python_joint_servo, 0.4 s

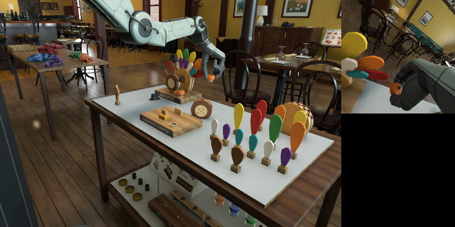R joints -39 45 52 -15 -63 26, 699 470 166, -1 0 -100, 96 27 -1, 34, tips 20 28 149, 30 81 150, 9 81 150, -13 51 67. Torso joints 659. Base. Camera 290 -607 420, 18 91 -38, 98 -18 1
arm.servo_j([-0.689, 0.784, 0.906, -0.269, -1.107, 0.461])
arm.gripper.move(0.034)
arm.move_thumb(0.020, 0.028, 0.149)
arm.move_index(0.030, 0.081, 0.150)
arm.move_middle(0.009, 0.081, 0.150)
arm.move_ring(-0.013, 0.051, 0.067)
torso.move(0.659)
base.move(0.000, 0.000, 0.000)

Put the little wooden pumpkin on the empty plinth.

arm.servo_j([-0.666, 0.616, 1.207, -0.219, -1.220, 0.360])
arm.gripper.move(0.019)
arm.move_thumb(0.021, 0.040, 0.146)
arm.move_index(0.030, 0.075, 0.149)
arm.move_middle(0.008, 0.074, 0.148)
arm.move_ring(-0.013, 0.051, 0.068)
